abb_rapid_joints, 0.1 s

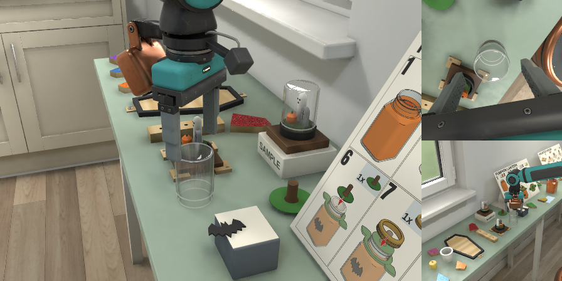R joints 19 -3 111 0 72 -115, 584 -178 105, 0 0 -100, -99 -10 0, 84. Camera 170 -530 392, 70 54 -47, 61 -79 0
MoveAbsJ [18.7,-3.0,110.9,-0.1,71.8,-114.7], vmax, fine, tool0;
g_MoveTo 83.8;

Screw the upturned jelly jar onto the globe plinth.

MoveAbsJ [18.8,-3.0,111.0,-0.1,71.7,-114.8], vmax, fine, tool0;
